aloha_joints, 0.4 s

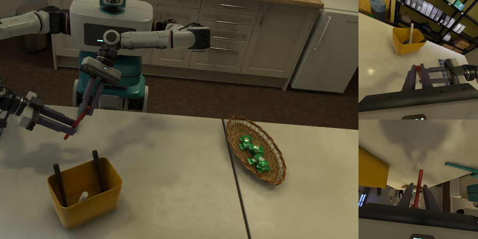R joints 102 41 -113 71 -15 66 -89, 543 -90 1014, -9 86 -50, -99 -11 0, 34. L joints 116 19 -98 110 -117 70 -58, 539 -39 1089, 73 -25 -63, 14 -86 50, 15. Torso joints 331. Camera 1456 103 1855, -76 14 -64, 6 99 15
[2.021, 0.328, -1.706, 1.919, -2.045, 1.215, -1.009, 0.12, 1.775, 0.707, -1.968, 1.234, -0.258, 1.158, -1.561, 0.26, 0.331]

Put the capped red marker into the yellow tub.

[2.023, 0.335, -1.706, 1.918, -2.040, 1.215, -1.019, 0.09, 1.777, 0.706, -1.958, 1.182, -0.264, 1.237, -1.582, 0.58, 0.331]
